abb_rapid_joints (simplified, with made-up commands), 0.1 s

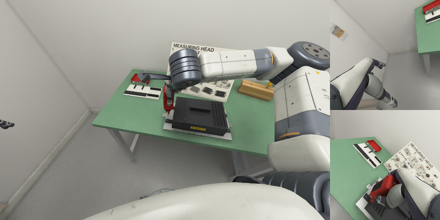R joints 102 42 -87 131 66 -96 96, 460 -114 180, 2 2 -100, 99 -15 2, 35, tips 21 20 124, 23 71 126, 7 71 125, -11 43 56, -22 41 51. L joints 128 105 -104 129 75 -83 35, 394 456 188, 0 1 -100, -98 -20 0, 96, tips 15 12 123, 23 -106 124, 7 -106 126, -10 -41 66, -22 -39 59. Torso joints 620. Base. Head -13 49. Camera 125 -17 509, 64 -15 -75, -23 -97 0
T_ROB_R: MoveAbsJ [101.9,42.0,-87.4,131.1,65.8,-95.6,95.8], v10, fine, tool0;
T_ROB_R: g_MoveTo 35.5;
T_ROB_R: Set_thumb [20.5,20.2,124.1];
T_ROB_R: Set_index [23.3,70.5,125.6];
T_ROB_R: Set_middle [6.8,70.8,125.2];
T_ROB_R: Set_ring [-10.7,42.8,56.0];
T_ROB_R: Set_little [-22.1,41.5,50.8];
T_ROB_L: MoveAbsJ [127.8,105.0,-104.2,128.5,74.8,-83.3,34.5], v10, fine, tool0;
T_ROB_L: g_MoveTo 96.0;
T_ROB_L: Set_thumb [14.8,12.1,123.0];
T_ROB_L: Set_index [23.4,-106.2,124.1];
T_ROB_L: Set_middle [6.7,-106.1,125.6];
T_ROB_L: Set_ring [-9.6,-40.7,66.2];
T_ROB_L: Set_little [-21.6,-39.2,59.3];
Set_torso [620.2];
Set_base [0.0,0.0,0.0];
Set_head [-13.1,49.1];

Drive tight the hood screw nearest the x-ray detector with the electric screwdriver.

T_ROB_R: MoveAbsJ [101.4,42.1,-88.0,131.2,65.3,-95.8,96.3], v40, fine, tool0;
T_ROB_R: g_MoveTo 20.5;
T_ROB_R: Set_thumb [25.8,60.6,108.3];
T_ROB_R: Set_index [20.7,48.6,118.5];
T_ROB_R: Set_middle [5.3,49.5,116.8];
T_ROB_R: Set_ring [-10.3,42.4,56.0];
T_ROB_R: Set_little [-21.5,41.5,50.9];
T_ROB_L: MoveAbsJ [127.8,104.6,-104.2,128.5,74.8,-83.4,34.7], v20, fine, tool0;
T_ROB_L: Set_thumb [14.9,12.2,123.2];
T_ROB_L: Set_index [23.4,-106.1,124.2];
T_ROB_L: Set_middle [6.7,-106.3,125.6];
T_ROB_L: Set_ring [-9.6,-40.7,66.3];
T_ROB_L: Set_little [-21.5,-39.2,59.3];
Set_base [-0.1,-0.1,0.0];
